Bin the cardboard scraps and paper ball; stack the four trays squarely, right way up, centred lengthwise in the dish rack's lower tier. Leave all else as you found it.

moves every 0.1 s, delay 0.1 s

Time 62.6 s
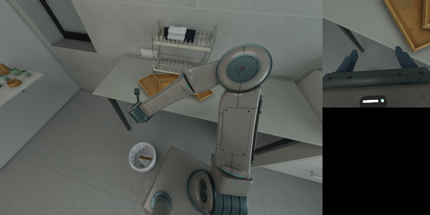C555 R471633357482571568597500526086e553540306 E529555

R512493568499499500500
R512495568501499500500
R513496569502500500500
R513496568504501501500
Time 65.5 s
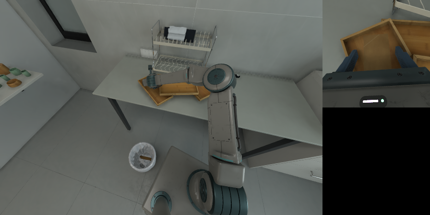C555 R481645414482567572597499526086e556566327 E529555

R500505501
R500500500
hold
hold
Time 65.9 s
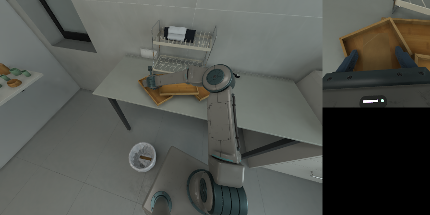C555 R481646414482567572597498526086e556567327 E529555

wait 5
R500501500
hold
hold
R500502500
R500502500500500499500
hold
hold
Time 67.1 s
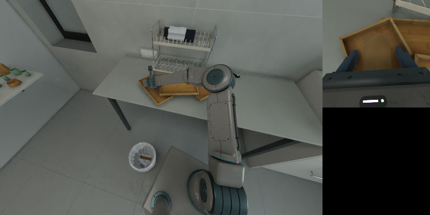C555 R481646414482567572597498526086e556567327 E529555

R501502500500500500460
R501503499500500500460
R501503499500500500460
R502503499499500500490
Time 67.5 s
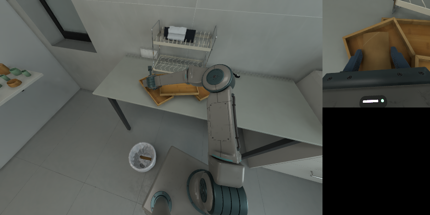C555 R481646414482566573597498526046e556567327 E529555

R502503499499500499490
R501503499499501499490
R501503499500501500490
R501503499500500500490
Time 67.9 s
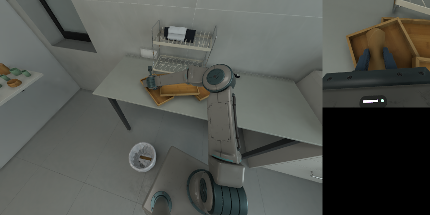C555 R481646413482567573597498525023e556567327 E529555

R501503500499500499490
R501503500499500499490
R501502501499500500493
R502502501500500500494
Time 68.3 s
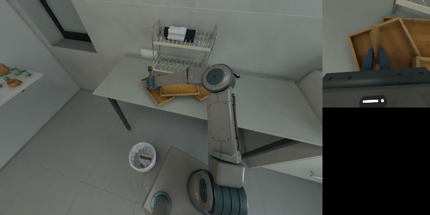C555 R481646413482566573597498526004e556566327 E529555

hold
hold
hold
hold
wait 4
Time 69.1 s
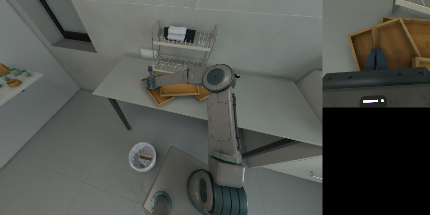C555 R481646413482566573597498526003e556566327 E529555

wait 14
R501491497
R502478492499500500500
R502466486
R500465478499500500500
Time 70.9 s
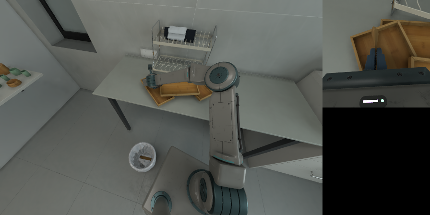C555 R482638410482567572597498526003e558560323 E529555

R495475465498500500500
R491487451496500500500
R489497441495500500500e501478482
R487502435496499500500
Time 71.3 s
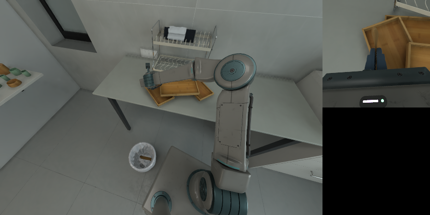C555 R479631391482570569597499526003e558549315 E529555

R487504433497500500500
R488504432
R488505433e487484484
R488507434501500500500e484488487
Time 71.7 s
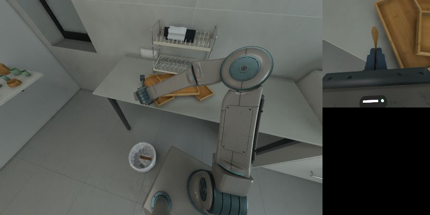C555 R473633360482571568597500526003e555541307 E529555

R486512435503500501500e477494493
R484519437505500501500e470502501
R484530444505498501500e462515513
R483540452505496501500e457528522
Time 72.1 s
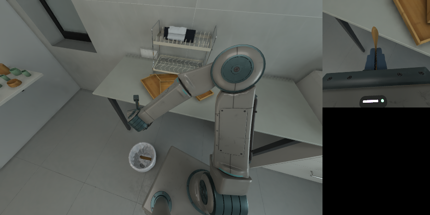C555 R467643335479566572596500528003e543542307 E529555

R483550461503493501500e455540528
R484558469501491501500
R487562476499489500500
R489565479497487499500
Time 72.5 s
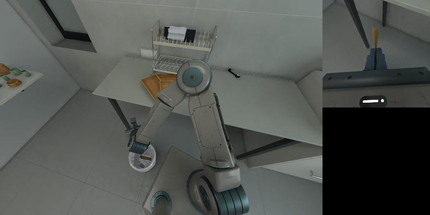C555 R460667323469565569591500541003e525561319 E529555

R491566482496486498500
R492567485495486497500
R494567486494485496500
R496568487493484495500
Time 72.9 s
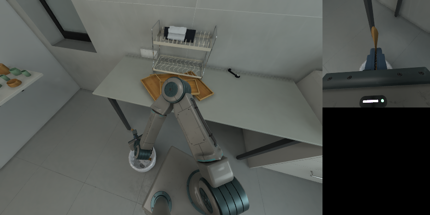C555 R457695316459572557581500559003e517584327 E529555

R497568488493484494500
R498568488493484494500e495547507
R499568488493483493500e493543503
R501568489493483492500e492541500
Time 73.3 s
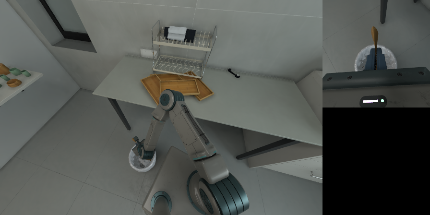C555 R456720312455579542567499574003e514604330 E529555

R501568490493483491500
R503568490493483491500e488539494
R504568490493483490500e483539489
R505567491494483489500e480538485
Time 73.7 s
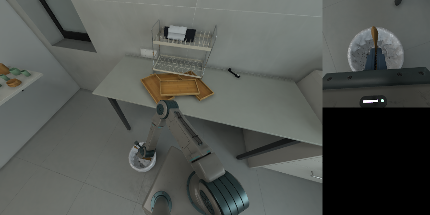C555 R457753307460589520544499590003e509621327 E529555

R505562492495484490500e478535482
R504554493496486491500e478532480
R504541494497489492500e483526483
R503528496498493495500e490518488
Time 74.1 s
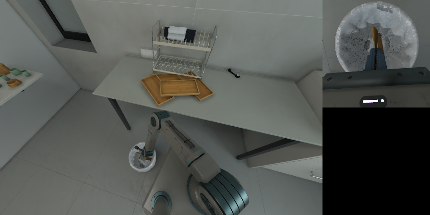C555 R459774305469595509526500597003e501634320 E529555

R502514498499496497500e494509493
Re497502497
R500500500500500500500
hold
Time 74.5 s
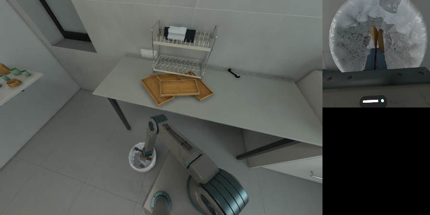C555 R459776304470595507524500597003e499637318 E529555

hold
R500499500500500500540
R500499500500500500540
R500500500500500500540
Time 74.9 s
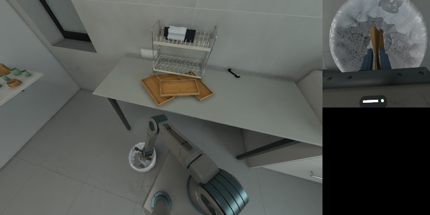C555 R459776304470595507524500597043e500637318 E529555

R500500500500500500528
hold
hold
hold
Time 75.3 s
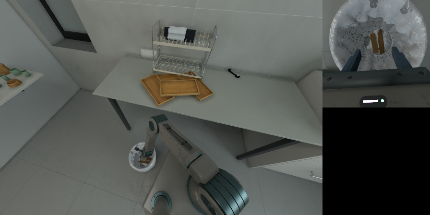C555 R459776304470595507524500597070e500637318 E529555

hold
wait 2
R499487501501504502460
R498471503502508505500
R497454506503511508500e518471519
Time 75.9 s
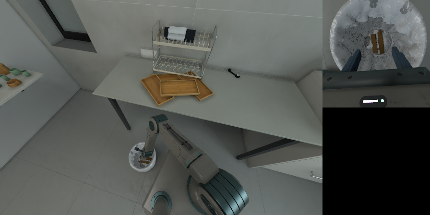C555 R459770305467594510530500596037e502634321 E529555

R496443508504514510500e519464519
R495434509505517511500
R496430510506518511500
R497428511506518510500
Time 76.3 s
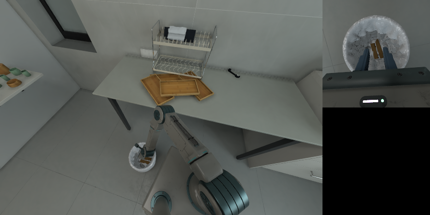C555 R457748308459588523547499588030e511618329 E529555

R498428511507517510500
R499428511507517509500e510458502
R500429512507518509500e505453498
R501428513508517508500
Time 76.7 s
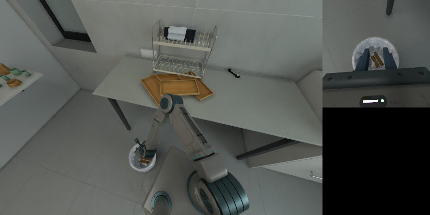C555 R457714313455578544570500571030e516600330 E529555

R504429514508517507500
R506429514507517506500
R508429515507517505500
R511430517507516503500e513443482
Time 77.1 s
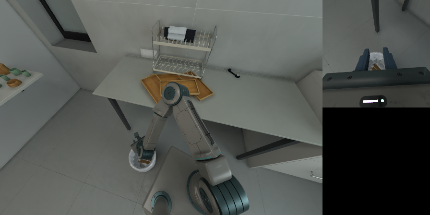C555 R459689318460570559583501555030e521579327 E529555

R514431519506515502500
R518433521505514502500
R523436524504513502500
R529441528502512501500
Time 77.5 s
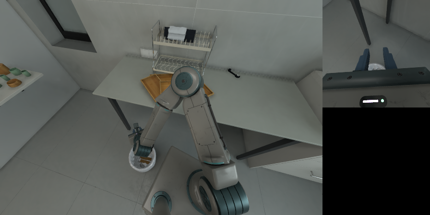C555 R466660326472564572593500537030e532555317 E529555

R535447531500511500500
R541456536500508500500
R546465539499506500500
R551474541499505499500
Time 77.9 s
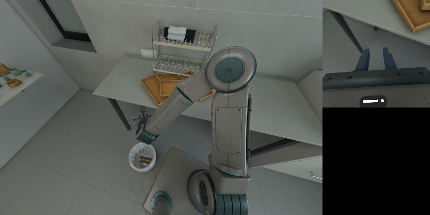C555 R483638342482563575597500523030e553536301 E529555

R554480541499504499500e543482469
R556487540500503500500e540489475
R558491539501503501500e536494479
R560493537503503500500e534498482
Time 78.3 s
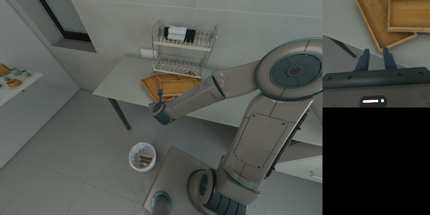C555 R504633356486564575598500518030e570530290 E529555

R562494535504503500500e535502486
R564495533504503501500e537505488
R564495531505504501500e539508490
R565495528506504501500
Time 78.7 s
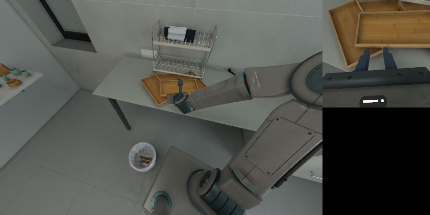C555 R533630372489559580599500513030e585532284 E529555

R566495525507505500500
R568495522507505500500
R566497519507505501500
R556504519507504501500
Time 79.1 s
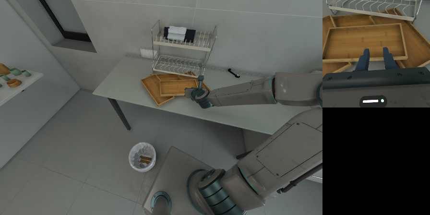C555 R557628381494553585600500507030e603539279 E529555

R541513520506503500500
R522520518503502500500
R507520513
R500513507
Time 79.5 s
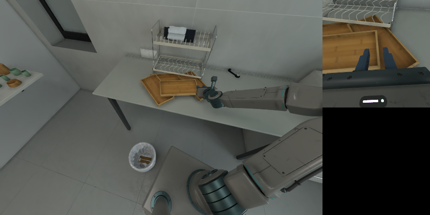C555 R572635389497547588600500504030e614550283 E529555

hold
hold
hold
hold
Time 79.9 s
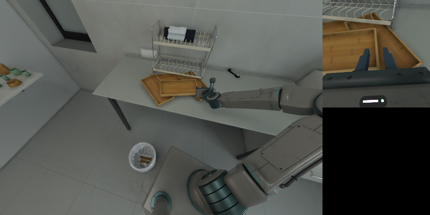C555 R572636389497547588600500504030e614552284 E529555

hold
R500502500
R500503500
R500504501500499500500
R500504501
R501505500
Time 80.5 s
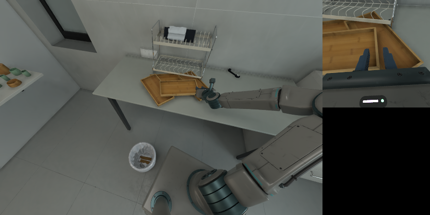C555 R572637390496547588600500504030e615553285 E529555

R500505500
R500505500499499500500
R500504501
R500504501
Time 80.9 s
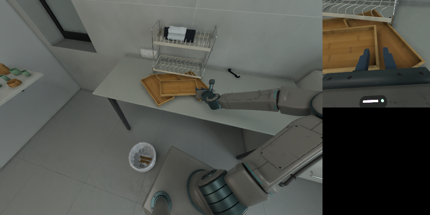C555 R572640390495548588600500505030e616555286 E529555

R500505500
R500505500
R500505500
R500505501
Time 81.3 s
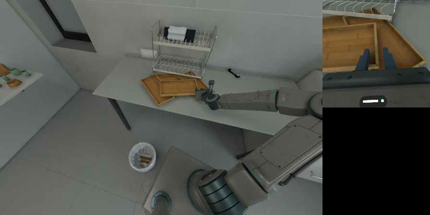C555 R572642390495548588600500505030e617556287 E529555

R500505501
R500504500
R500505500
R500505500
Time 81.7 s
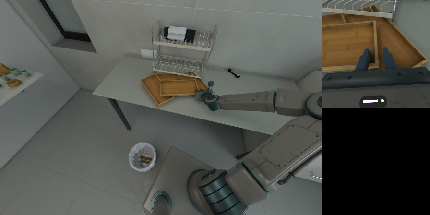C555 R572643390495548588600500505030e618558288 E529555

R500505501
R500500500
hold
hold
